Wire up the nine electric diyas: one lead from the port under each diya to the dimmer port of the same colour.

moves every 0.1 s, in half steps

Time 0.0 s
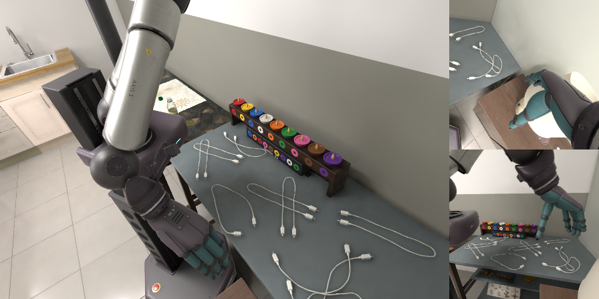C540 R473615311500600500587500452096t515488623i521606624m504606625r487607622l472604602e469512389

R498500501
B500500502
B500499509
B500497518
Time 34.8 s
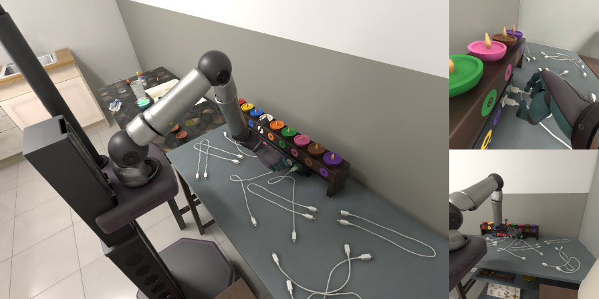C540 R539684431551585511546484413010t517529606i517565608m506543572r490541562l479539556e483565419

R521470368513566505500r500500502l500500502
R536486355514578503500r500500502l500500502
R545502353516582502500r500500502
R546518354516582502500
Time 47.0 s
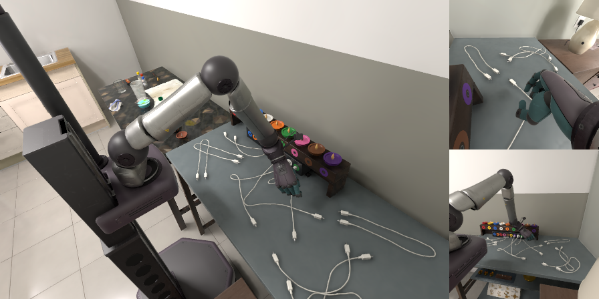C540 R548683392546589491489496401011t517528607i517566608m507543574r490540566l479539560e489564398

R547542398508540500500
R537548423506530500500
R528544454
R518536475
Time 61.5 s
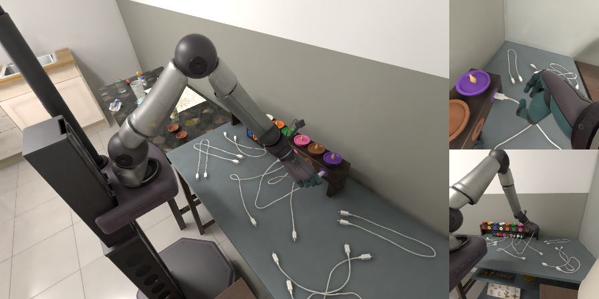C540 R555666394539590518542500409007t518531607i518563608m506544574r490540566l478539559e476547392

R466500464500572500500
R470508465500580500500
R471512467500582500500
R473514465500584500500
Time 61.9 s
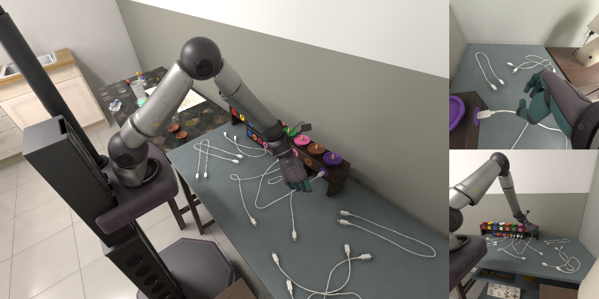C540 R551667388544590502504500400007t518531607i518563608m506544574r490540566l478539559e479550395

R473518465500584500500
R474520464500584500500
R475524465500582500500
R475524465499582499500
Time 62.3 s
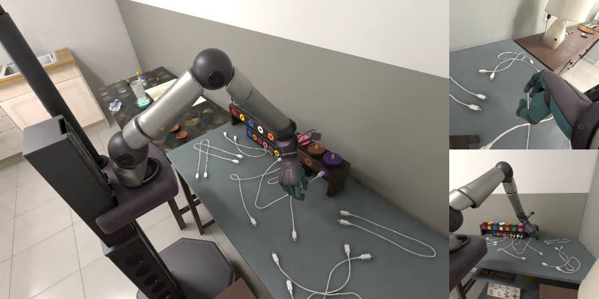C540 R547670381540590482458500409007t518531607i518563608m506544574r490540566l478539559e484557396

R475528465499582499500
R477530464499584501500
R476534463499584501500
R478536463500582500500
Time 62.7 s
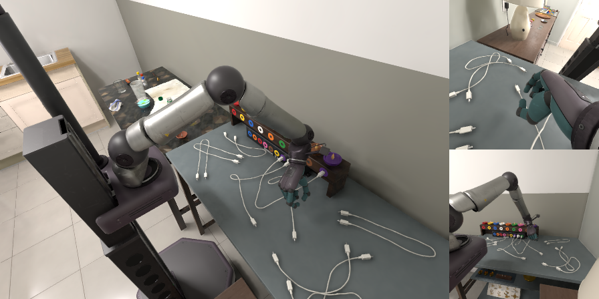C540 R542676374525589463418500443007t518531607i518563608m506544574r490540566l478539559e491568393

R477538461500582500500
R478540463500582500500e530580450
R477544461500580500500e526582437
R478548463500574500500e522586427
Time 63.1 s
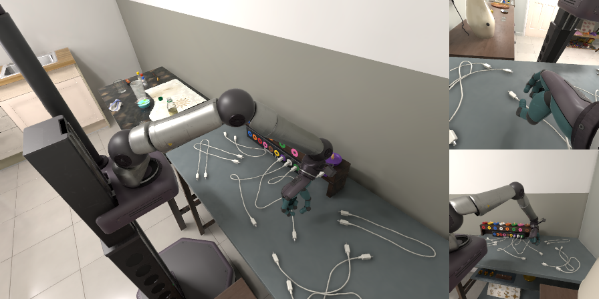C540 R538683368506589456401500485007t518531607i518563608m506544574r490540566l478539559e496580386

R481552463500560500500e516582430
R484554466500544500500e510574441
R489548471500526500500e505556465
R492536480
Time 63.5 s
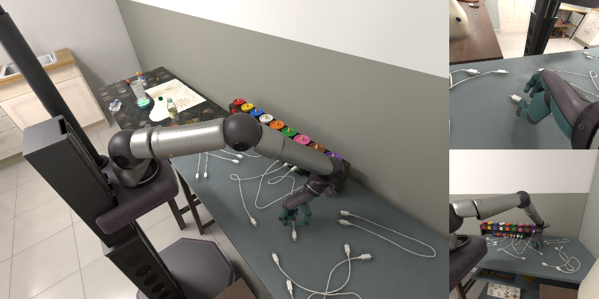C540 R536691362495589455400499510007t518531607i518563608m506544574r490540566l478539559e498592376

R496522490
hold
hold
hold
hold
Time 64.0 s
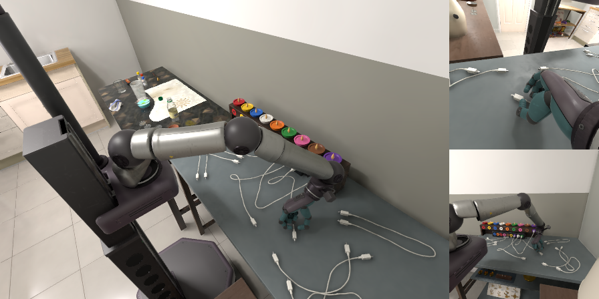C540 R536693362495589455401499511007t518531607i518563608m506544574r490540566l478539559e498595375

R500498500499510499500
R503500497499522499500e502528484
R504506493499532499500
R503512489500536500500e499554470
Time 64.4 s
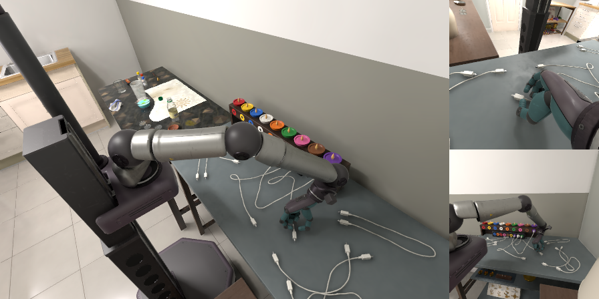C540 R536694361490589456403500522007t518531607i518563608m506544574r490540566l478539559e498598373

R499520487500534500500e501552472
R496524484500526500500e496548473
R496524487499516499500e496538479
R497520491t500504500i501494500
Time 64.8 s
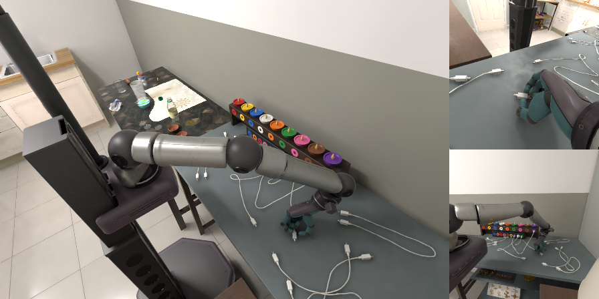C540 R536697359484589457406500535007t518531607i518563607m506544574r490540566l478539559e498606369

R496518496i500496501
R497518497t500504500i500497502
R499516496i500498503
Rt500502499
Rt499497499
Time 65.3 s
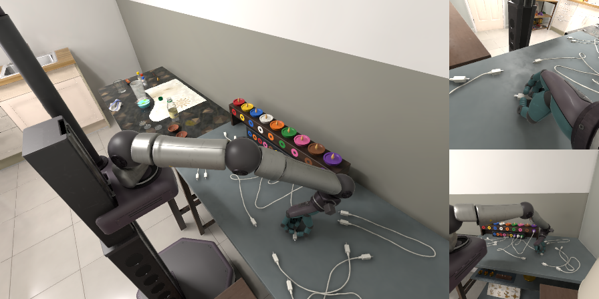C540 R535698359483589457407500537000t518535607i519557604m506544574r490540566l478539559e498607368

Ri499499504
hold
Ri499499504
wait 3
Rt501506498i500499502m500500499r500500499
R502512496t502516493i501490497m500500497r500500497l501500498
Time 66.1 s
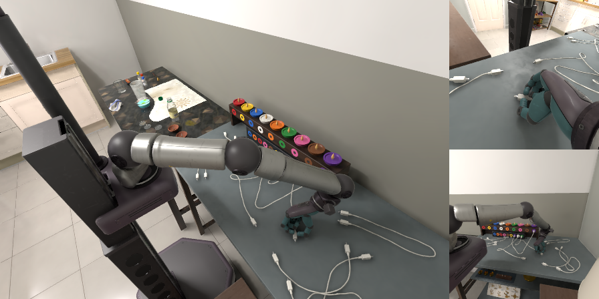C540 R535698359483589457407500537001t517533606i519555604m506544574r490540566l478539559e498607368

R502506496t503523487i503483491
R497492500500498500500t503521487i502486492m500500497r500500497l501500497
R491472508500492500500t503520487i501486493m500500497r500500497
R483456517500480500500t504519488i503484490m500500497l501500498
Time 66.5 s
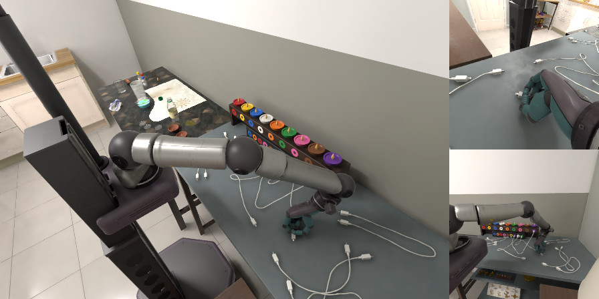C540 R536697359484589457407500536000t517541603i520550604m506544570r490540562l479539556e498605368

R472444529500460500500t503518489i503484490m500500497r500500497l500500498
R459444539500442500500t504521486i504482487m500500497l500500498
R448450547500428500500t504522485i504481486m500500497r500501497l500500498
R441454551500420500500t505522484i505480485m500500497l500501498
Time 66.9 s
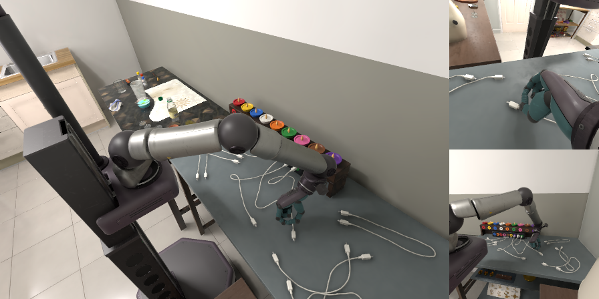C540 R531689364497589454400501509000t517542605i520550606m506544566r490540559l479539554e496588369

R439458555500416500500t505523483i505480484m500500497r500501498l500501498
R439460561500414500500t505523483i505481484m500501498r500501498
R443464571501412501500t504518488i504485489m500500497r500501498l500501498
R447468581501414501500t503514491i503489492m500501497r500501497l500501498
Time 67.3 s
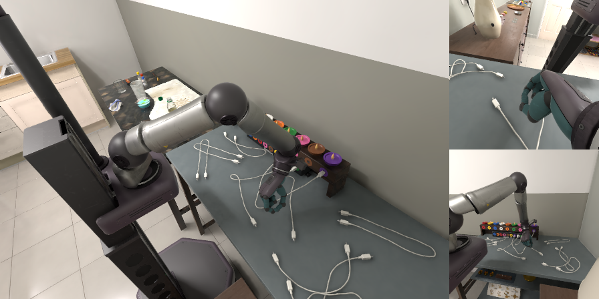C540 R523682374519589458408501461000t516542605i520549606m506544563r490541556l478541551e491571376

R452472592500414503500t502509493i502493494l500501498
R453474599500414500500t502506496i502496497m500501497r499501498l500501498
R455476603500414500500t501501498i501500499r499501498l500501498e477452563
R458474604500414500500t501498500i500502501m500501500r499502500l500501500e476456559
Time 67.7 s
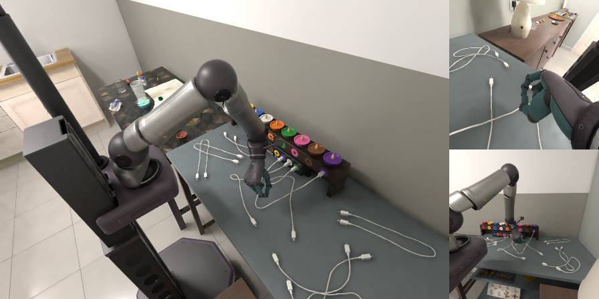C540 R516678390536589472437501422000t517541605i522550606m507545559r490542554l478542549e487561386

R463472604500414500500i498503501m500499504r500501503l501499503
R475466604500414500500m500499506r500500505l501499504
R492458604500414500500t501507495i501494496m500499506r500499505l501498504
R509454605500414500500t503517489i503485489
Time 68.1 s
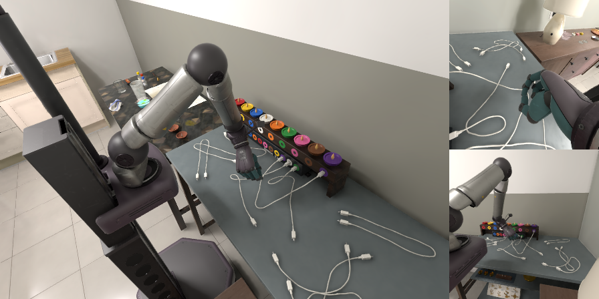C540 R512672410545589494487500401000t517541604i523550606m507544566r490542559l478541553e482554395

R524458607500414497500t504521484i503482485m500500499r500500499l501500500
R535468607500416497500t503516489i501487490m500500497l500501498
R542486606500418497500t504511493i503490493r500501497
R547502602501424499500t503507496i502494496m500500497l500501498
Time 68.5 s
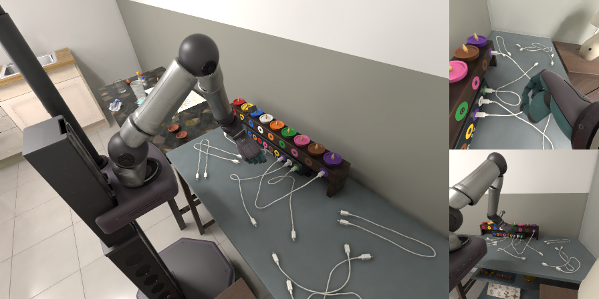C540 R518667428544589516534500406000t515541604i519551606m507544563r490543557l478541552e477549399

R553516591501440499500t502502499i502498499r500501498l500501498e518522510
R557522575501458499500t502497501i501502501m500501497r500501498e527532511
R558522558i501503501m500501501r499500500l501500500
R553516541501490499500i500502501m500500504r500499502l501499502
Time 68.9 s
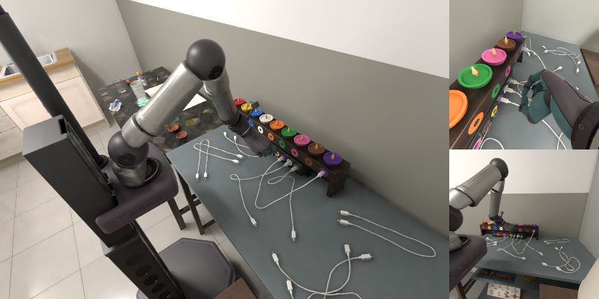C540 R527671441539588526555500416000t517539605i521553607m507545562r490543555l478542550e481553401

R539510527t501507496i501494496m500499506r500498504l501498504
R525504515t503517489i503484489m500499504r500499503
Rt504522484i503480483m500500501r500500501l500500501
Rt503518488i502484488m500500497r500501497l500501498
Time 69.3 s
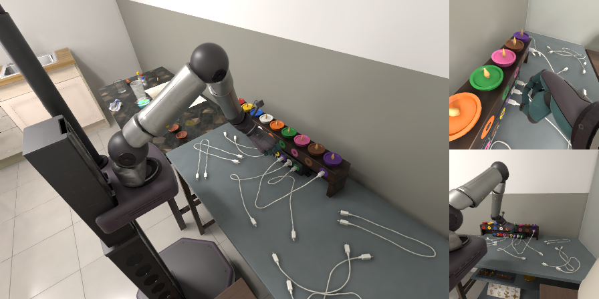C540 R531672444539588526555501417000t516541604i520551606m507544566r490542559l478541553e482556403

Rt504514491i504488491r500501497
Rt503509494i503491494m500500497l500501498
Rt502504497i502496497m500500497r500501498l500501498
Rt501500500i501500500r500501498
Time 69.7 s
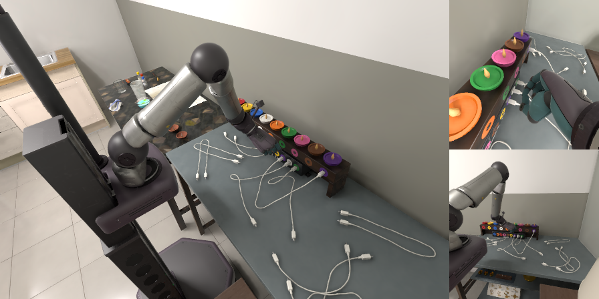C540 R532672444539588527555501417000t516541604i521551606m507544562r490543555l478542550e482556403

Rt501497501i501503501m500501498
Rm500500502r500500501l501499501
Rm500500504r500499503l501499503
R499500496t501507496i501493496m500499506r500498504l501499504
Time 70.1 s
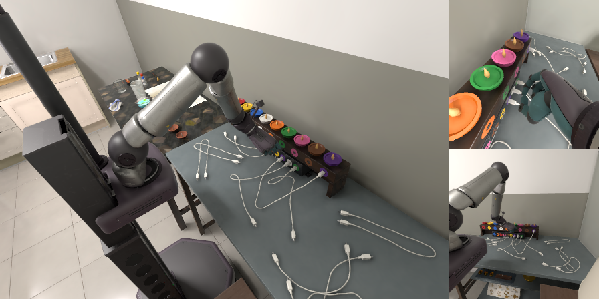C540 R532672444539588527555501417000t517539605i521553607m507544564r490543557l478541552e482556403

Rt503517489i503484489
Rt504522484i503480484m500500501r500500501l501500500
Rt504518487i502484488m500500497r500501497l500501498
R499498499t504514491i504488491r500501497
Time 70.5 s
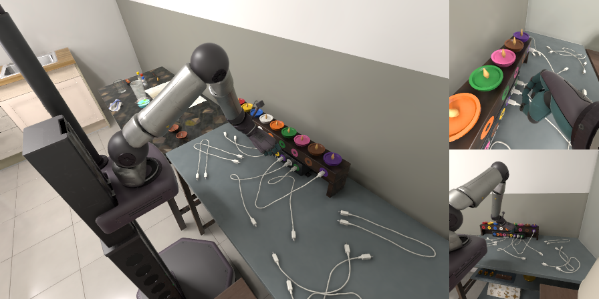C540 R532672444539588527555501417000t515541604i519551606m507544565r490542557l478542552e482556403

Rt503510493i503491493m500500498
R499498490500508500500t503506495i503495495m500500501r500500501l501499500
R499498476500518500500t502495500i501507500m500500502r500499502l500499501
R500496453500538500500t501486502i499516502m500499509r500498505l501497505
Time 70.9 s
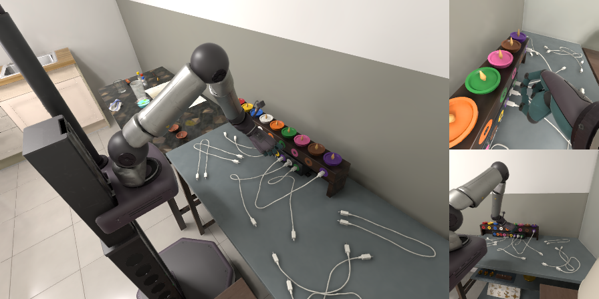C540 R532672443540588525552501415000t517541603i524551605m507544565r490542557l478541552e482556403

R501496428500556500500t499484504i495517504m499500509r500498508l501498507
R502496410500572500500t499489502l500499506
R503500398499580501500t500497501i498503501
R503502393499584501500i499499500m500500501r500500502
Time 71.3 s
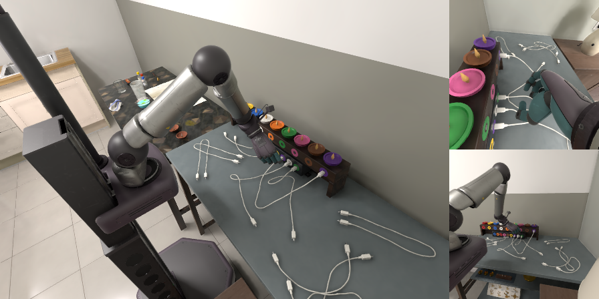C540 R532671427546588507514501401014t517527606i519568609m506544574r490540565l478539559e484557401

R502506391499586501500t501501500
R502508391499588501500t500501500i499498499e525532465
R502512391500588500500e527538458
R504514391501586501500t500501500
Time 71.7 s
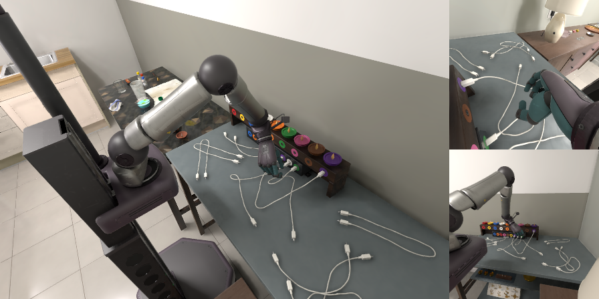C540 R533673411545588487471500404012t517528606i518566608m506544574r490540566l478539559e487562396

R504518391501586501500
R504522391501586501500t501501500
R504524391499586501500
R506528390499586501500t500501500
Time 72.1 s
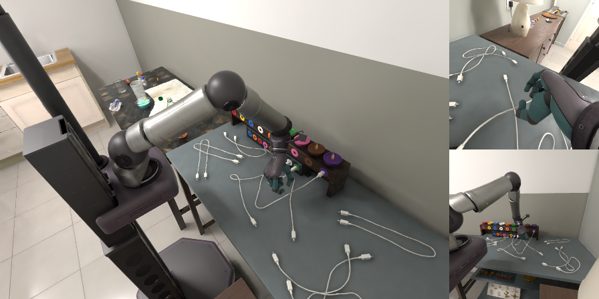C540 R534677390530589466425500434011t518529606i518566608m506544574r490540566l478539559e491569388

R506532390500586500500
R507540391500586500500
R506546393500582500500
R507556405501570501500
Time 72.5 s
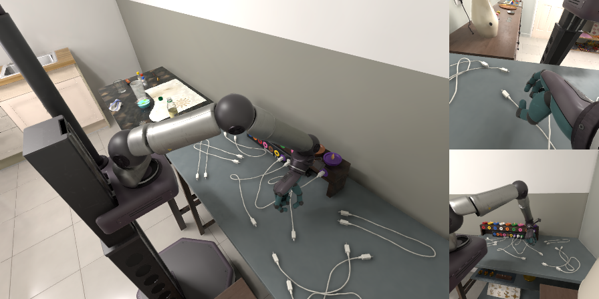C540 R534683372511589455403500476010t517529606i518566608m506544574r490540566l478539559e495580378

R505560421501552501500
R502556443500532500500
R500544465
R499528482500506497500
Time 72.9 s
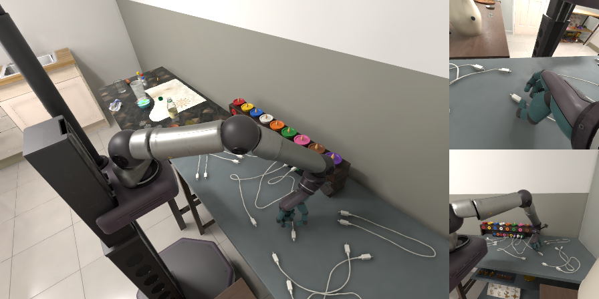C540 R535692363502589454400499494010t517529606i518566608m506544574r490540566l478539559e497591372

hold
hold
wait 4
R497498503
hold
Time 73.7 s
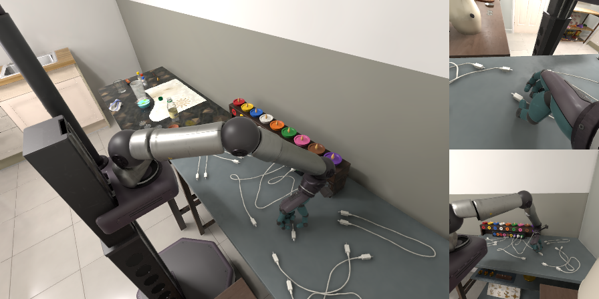C540 R535693362502589455400500495010t517529606i518566608m506544574r490540566l478539559e497592371

hold
hold
R499504496500504500500
R499512490500508500500
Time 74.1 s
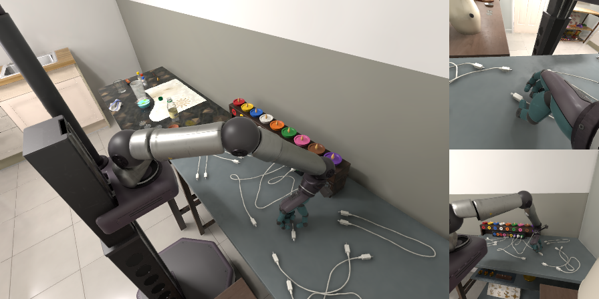C540 R535694362502589455400500495010t517529606i518566608m506544574r490540566l478539559e497592371

R498520486499510501500
R498524486500508500500
R497526489500506500500
R499522490t500504500i500496500
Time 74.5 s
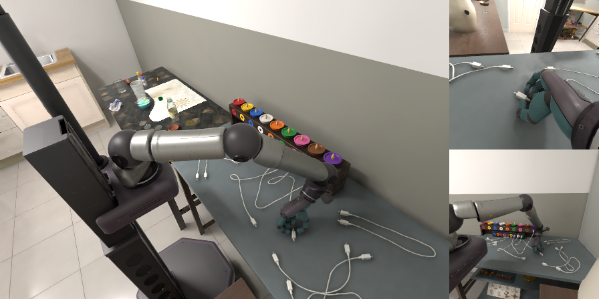C540 R535697360500589454400500500010t517529606i518566608m506544574r490540566l478539559e498597370

R497516494
R499510496i500496500
R499504499500500500500t500502500i500496500
Ri500496500
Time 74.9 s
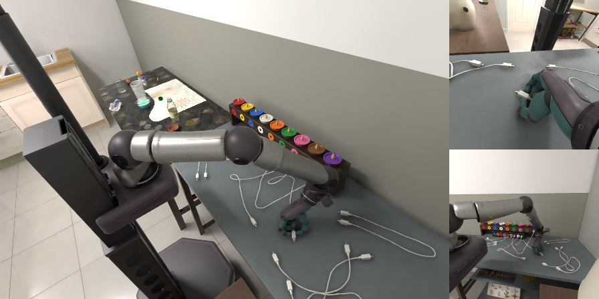C540 R535700359499589454400500501004t517533606i518561608m506543574r490540566l478539559e498599370

Rt500502500i500496500
Rt500501500i500501500
Rt501507496i502492495m500500499r500500499l501500499
Rt502516490i504483489m500500497r500500497l501500497
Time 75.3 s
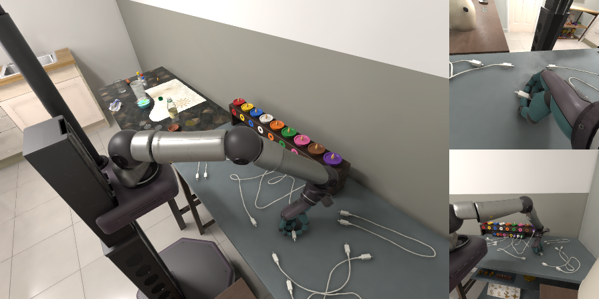C540 R535700359499589454400500501001t517535606i519559607m506543574r490540566l479539559e498599370

Rt503522485i505477484
Rm500500497r500500497
Rt503523484i505477483m500500497r500500497l501500498
Rm500500497l501501498
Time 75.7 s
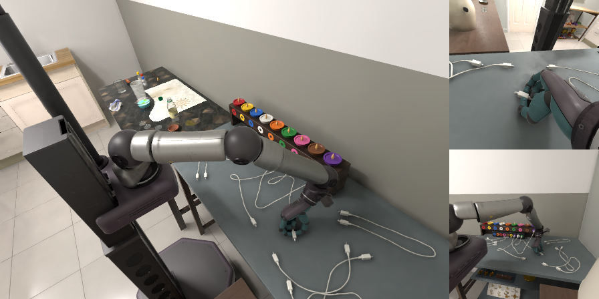C540 R535700359499589454400500501001t518536606i519559608m506544569r491540562l479539555e498599370

Rm500500497r500500497l500501498
Rm500500497r500500497l500500498
R497496500
R497490500i505476482m500500497r499501498l500501498
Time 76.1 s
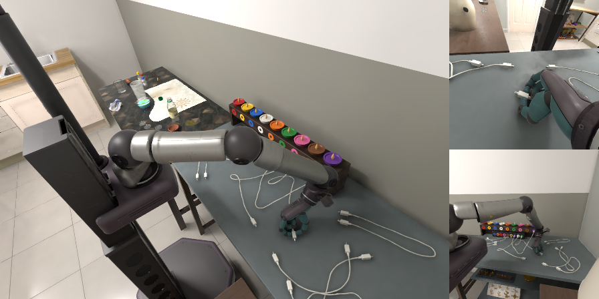C540 R535700359499589454400500501001t518536606i519559608m506544566r491540559l479540553e498599370

R494476503500496500500
R488458511500492500500
R478444523500478500500m500501498r500501499l500501499
R459434539500460500500
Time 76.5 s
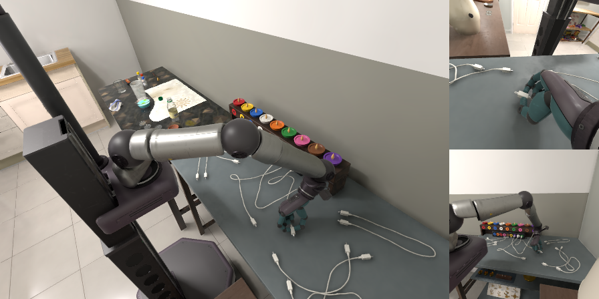C540 R533693361502589455400500494001t517536606i518559608m506544563r490541557l478541552e497593370

R443434554500442500500
R432436565500430500500r500501499
R429444576500422500500
R434452585500420500500
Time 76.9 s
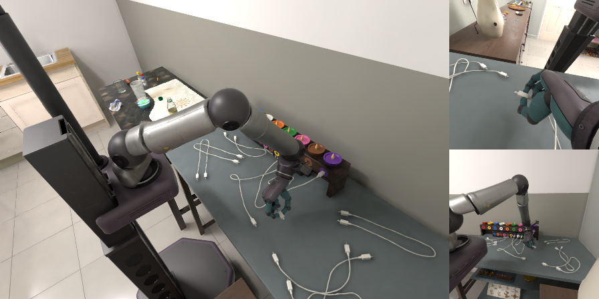C540 R524683372520589459410500456001t517536606i518559608m506545563r490542556l478542551e492574374

R439462593500418500500
R446468600499420501500
R451472605500420503500
R455474606500420503500
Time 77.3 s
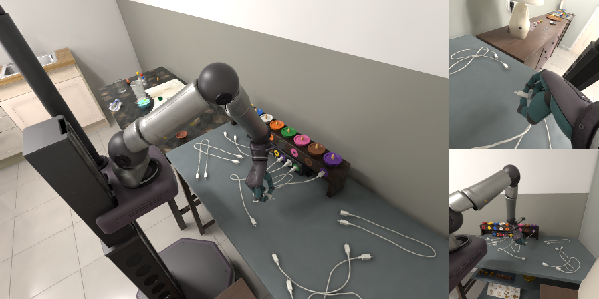C540 R516678389536589472439499421001t517536606i518559608m506545563r490542556l478542551e488562385

R459472608501418501500
R466468607500418500500
R480462607501418499500
R498458609501418499500
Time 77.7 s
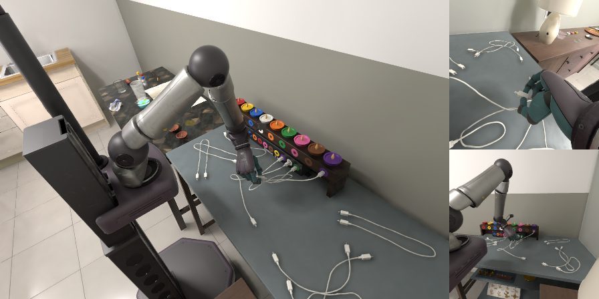C540 R512674405544589489476500403001t517536606i518559608m506545563r490542556l478542551e483555395

R517460608501418499500e472468529
R530468610500416497500e480476522
R538482607500418497500e490490518
R541498607500420497500e500502517
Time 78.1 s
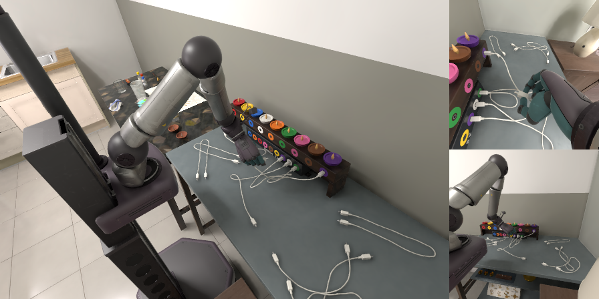C540 R516669424545589510522500403001t517536606i518559608m506545563r490542556l478542551e479550399

R546512597501432499500
R551522586500448500500
R556526568500466500500
R557522554
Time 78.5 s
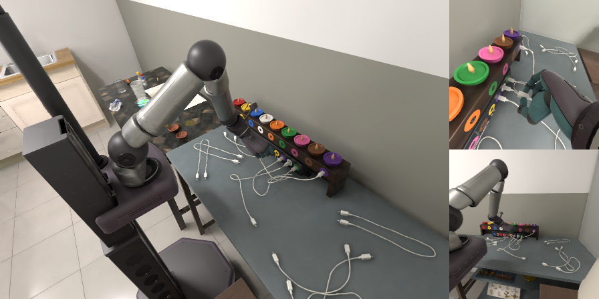C540 R524671440539589524553500415001t517536606i518559608m506545563r490542556l478542551e481554402

R549516537501492499500
R533508524
R519502512
hold
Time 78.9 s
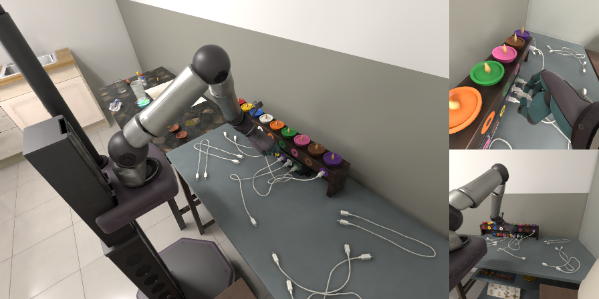C540 R530674445539589525556500417001t517536606i518559608m506545563r490542556l478542551e483557404

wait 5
R500500497
hold
hold
R508500500
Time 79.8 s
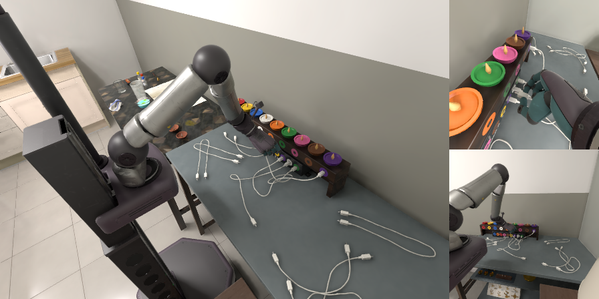C540 R531674445539589526556500417001t517536606i518559608m506545563r490542556l478542551e483558404

R516500502499498501500
R520502506
R518500508
R514500509
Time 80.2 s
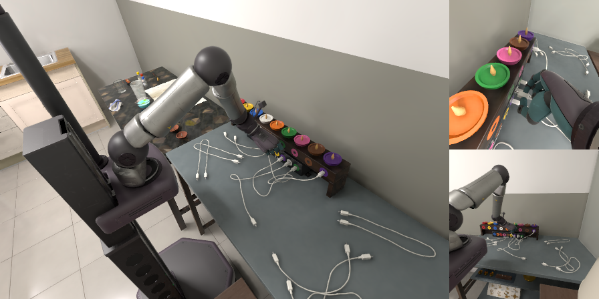C540 R534674447538589525556499417001t517536606i518559608m506545563r490542556l478542551e484559404

R513498507
R508498506
R507498504503504500500
R506498506503506500500
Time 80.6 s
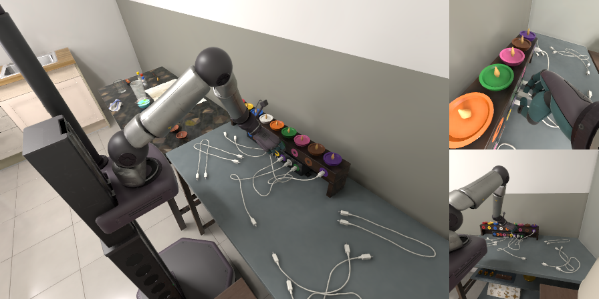C540 R536674448538589525556500417001t517536606i518559608m506545563r490542556l478542551e484560405

R506498506500508500500
R506498506500506500500
hold
Rt506523484r500501499
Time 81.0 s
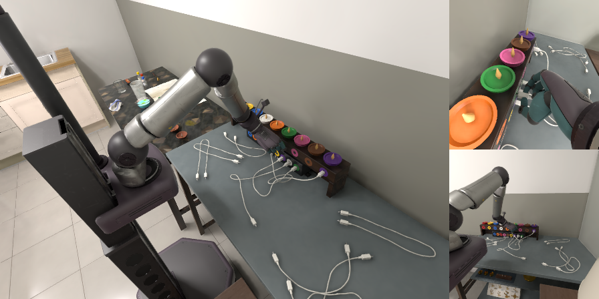C540 R536674448539589524553500415001t516536606i518559609m506545563r490542556l478542551e485560406

hold
hold
R504498504500502500500
R508498506500504500500
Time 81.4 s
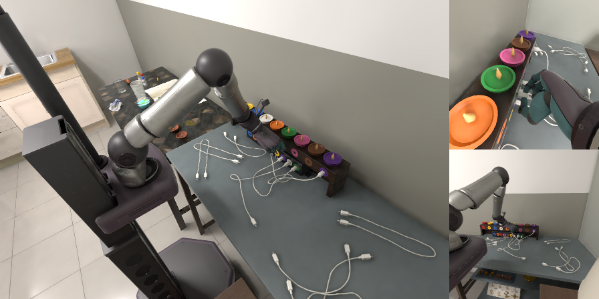C540 R536674448539589524553500415001t516536606i518559609m506545563r490543556l478542551e485560406

R511498509
R512498510
R513498507
R513496507
